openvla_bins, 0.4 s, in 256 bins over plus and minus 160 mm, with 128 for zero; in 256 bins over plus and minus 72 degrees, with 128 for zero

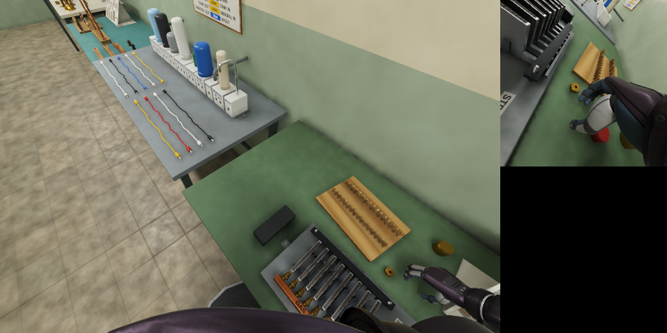R 454 326 529, 1 59 80, -40 -73 54, 36, tips 13 15 104, 20 63 105, 5 64 105, -8 34 55, -18 33 50. Base. Camera 655, 0 -59 -80

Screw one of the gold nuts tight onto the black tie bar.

101 110 139 128 136 138 114 128 128 128 128 128 128 128 128 128 128 128 128 128 128 128 128 128 128
